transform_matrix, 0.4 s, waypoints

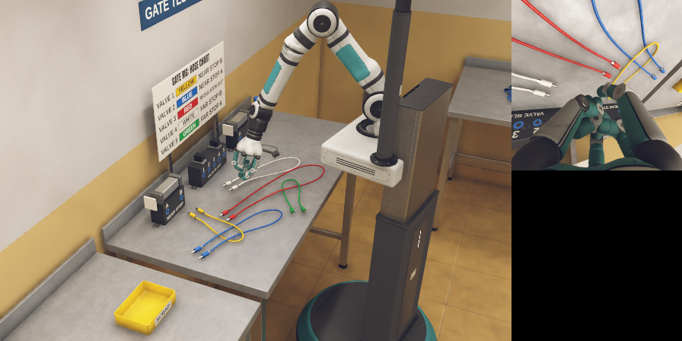R 450 294 981, 7 39 -92, 41 83 38, 13, tips 0 19 114, 13 -4 147, -13 -15 89, 2 -3 131, -13 -4 147. Base. Camera -714 1765 2131, 51 -69 -52, -80 -60 0
matrix: -0.911 0.406 0.075 0.450 0.402 0.831 0.385 0.294 0.094 0.381 -0.920 0.981; gripper: 0.013; thumb: 0.000 0.019 0.114; index: 0.013 -0.004 0.147; middle: -0.013 -0.015 0.089; ring: 0.002 -0.003 0.131; little: -0.013 -0.004 0.147
base: 0.000 0.000 0.000

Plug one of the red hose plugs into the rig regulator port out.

matrix: -0.985 0.160 0.069 0.459 0.172 0.842 0.511 0.347 0.024 0.515 -0.857 0.953; gripper: 0.028; thumb: 0.000 0.028 0.100; index: 0.014 -0.004 0.147; middle: -0.012 -0.017 0.093; ring: 0.010 -0.014 0.114; little: -0.014 -0.004 0.147
